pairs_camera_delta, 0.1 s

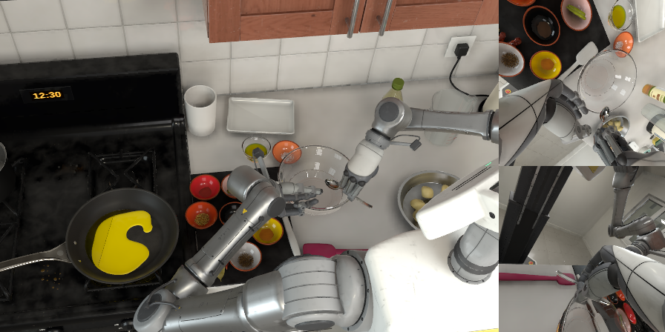R 268 75 1576, -19 67 72, -56 53 -64, 0, tips 19 46 122, 20 60 124, 7 47 74, -10 45 66. L 163 73 1533, 95 -5 30, 24 -49 -84, 21, tips 15 -32 134, 25 -69 135, 7 -70 135, -11 -44 71. Camera 1433, 3 -61 -79

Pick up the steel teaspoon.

R: position x=-17 y=-10 z=-4 rotation rx=-2.0 ry=+4.3 rz=+9.3 thumb thumb_x=+0 thumb_y=+3 thumb_z=-2 index index_x=+1 index_y=-4 index_z=-2 middle middle_x=+0 middle_y=+0 middle_z=+0 ring ring_x=+0 ring_y=+0 ring_z=+0 | L: position x=+0 y=+0 z=+0 grip=-1 thumb thumb_x=+0 thumb_y=+1 thumb_z=-1 index index_x=+0 index_y=+0 index_z=+0 middle middle_x=+1 middle_y=+0 middle_z=+0 ring ring_x=+0 ring_y=+0 ring_z=+0
